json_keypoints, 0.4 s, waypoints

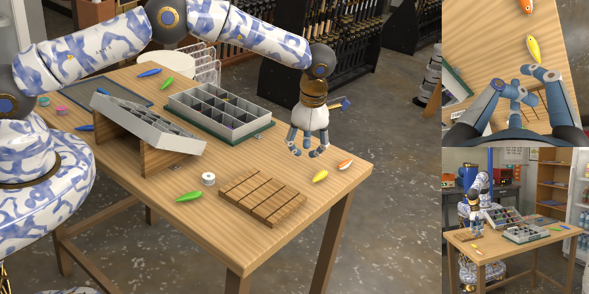R 613 -350 75, 19 6 -98, -82 -54 -19, 28, tips 0 29 102, 17 9 147, -16 9 147. Base. Camera -226 -800 647, 64 56 -53, 68 -73 6
{"arm": {"points": [590.5, -357.1, 192.3, 632.5, -337.4, 79.0, 592.9, -363.2, 70.0], "thumb": [0.0, 28.6, 102.0], "index": [16.7, 9.1, 146.7], "middle": [-16.3, 9.0, 146.6]}, "base": [0.0, 0.0, 0.000]}

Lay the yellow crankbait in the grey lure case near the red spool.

{"arm": {"points": [590.7, -394.7, 175.4, 636.3, -392.3, 61.8, 588.6, -395.3, 53.0], "thumb": [0.0, 28.5, 102.1], "index": [16.5, 9.1, 146.8], "middle": [-16.6, 9.1, 147.3]}, "base": [0.3, 0.1, 0.000]}
